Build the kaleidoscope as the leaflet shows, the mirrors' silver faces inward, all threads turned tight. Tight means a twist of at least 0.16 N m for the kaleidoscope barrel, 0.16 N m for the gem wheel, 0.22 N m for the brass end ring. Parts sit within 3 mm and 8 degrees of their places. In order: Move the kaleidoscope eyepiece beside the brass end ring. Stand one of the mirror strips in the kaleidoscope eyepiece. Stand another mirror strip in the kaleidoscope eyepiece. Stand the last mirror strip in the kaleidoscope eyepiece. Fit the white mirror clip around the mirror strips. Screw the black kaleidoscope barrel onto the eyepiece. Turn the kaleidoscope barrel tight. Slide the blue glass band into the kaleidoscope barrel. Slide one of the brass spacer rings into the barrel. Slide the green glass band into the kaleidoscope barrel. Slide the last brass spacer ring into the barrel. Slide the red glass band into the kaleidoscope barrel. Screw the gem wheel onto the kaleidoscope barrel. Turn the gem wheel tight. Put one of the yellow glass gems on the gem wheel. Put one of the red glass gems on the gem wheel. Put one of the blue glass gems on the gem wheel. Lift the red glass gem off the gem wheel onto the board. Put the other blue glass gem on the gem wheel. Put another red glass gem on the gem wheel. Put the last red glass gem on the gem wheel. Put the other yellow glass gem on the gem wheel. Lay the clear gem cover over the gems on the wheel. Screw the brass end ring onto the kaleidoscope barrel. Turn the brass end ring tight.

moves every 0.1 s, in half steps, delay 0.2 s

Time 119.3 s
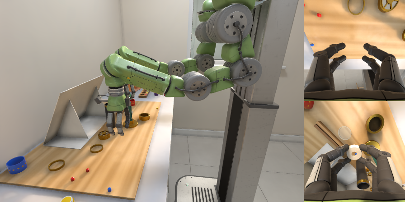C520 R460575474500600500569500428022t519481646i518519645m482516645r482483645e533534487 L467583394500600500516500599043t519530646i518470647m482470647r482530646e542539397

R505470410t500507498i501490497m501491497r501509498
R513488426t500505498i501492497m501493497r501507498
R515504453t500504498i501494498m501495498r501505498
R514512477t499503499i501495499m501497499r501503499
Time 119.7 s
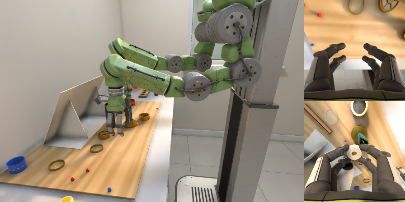C520 R460568454500600501569500428023t519481646i518520646m482517646r482483646e530527478 L467583394500600500516500599043t519530646i518470647m482470647r482530646e542539397

R510510494i501496499m501497499r501503499
Rt499505498i501493498m501494498r501506498
Rt500506498i501492498m501493498r501507498
Ri501492498m501493498r501506498
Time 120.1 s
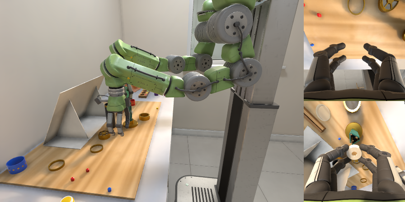C520 R461570451500600500569500428024t518480646i518520646m482517646r482483646e531529477 L467583394500600500516500599043t519530646i518470647m482470647r482530646e542539397

Ri501492497m501492497r501507497
Ri501492497m501493498r501506498
hold
hold
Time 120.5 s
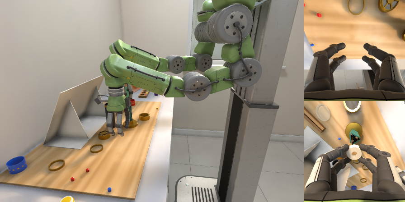C520 R461570451500600500569500428023t519481646i518520646m482517646r482483645e531529477 L467583394500600500516500599043t519530646i518470647m482470647r482530646e542539397

Ri501492498m501493498r501507498
Ri501492498m501493498r501507498
Ri501492498m501493498r501507498
Ri501492498m501493498r501507498
Ri501492498m501493498r501506498
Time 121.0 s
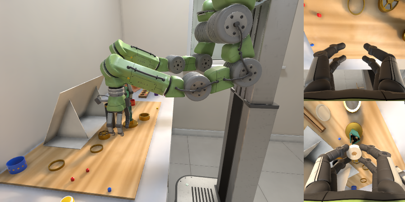C520 R461570451500600500569500428023t519481646i518520646m482517646r482483646e531529477 L467583394500600500516500599043t519530646i518470647m482470647r482530646e542539397

Ri501493498m501494498r501506498
R503498498i501493498m501494498r501505499
R510498486t499505499i501494498m501495498r501505499
R516498473i501494498m501495498r501505498
R518500468t499504498i501494498m501495498r501505498
R518502468t500503499i501495499m501496499r501504499
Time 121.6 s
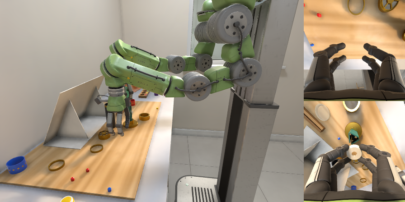C520 R462570449500600500569500428023t518480646i518520646m482517646r482483646e532528476 L467583394500600500516500599043t519530646i518470647m482470647r482530646e542539397

R512510481i501496499m501497499r501503499
R506520494t500505498i501493498m501494498r501505498
R503526501i501493498m501494498r501506498
R502524503i501493498m501494498r501505498
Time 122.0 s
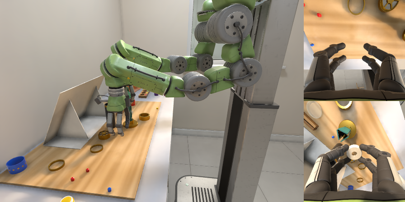C520 R465572443500600500569500428024t518480646i518520646m482517646r482483646e533530474 L467583394500600500516500599043t519530646i518470647m482470647r482530646e542539397

R504516507t499505498i501492497m501493497r501506498
R505508508t499507498i501490497m501491497r501508498
R504502510i501489496m501491497r501509497
R504498510t500508497i501489496m501490496r501510496
